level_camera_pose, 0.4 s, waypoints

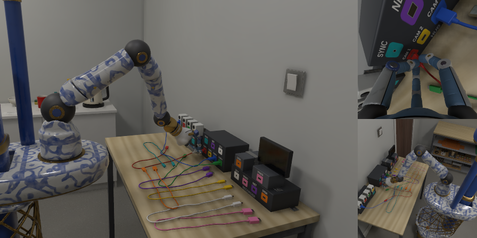R 115 504 1268, 70 66 27, -60 75 -28, 4, tips 0 -3 142, 14 3 146, -13 4 146. Base. Camera 547, 1 27 96, 100 -4 0
R529626567570566527440575472004t500500500i500500500m500500500 B500500500

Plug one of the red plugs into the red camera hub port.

R530626567570566527440575474000t500504498i478492487m522491487
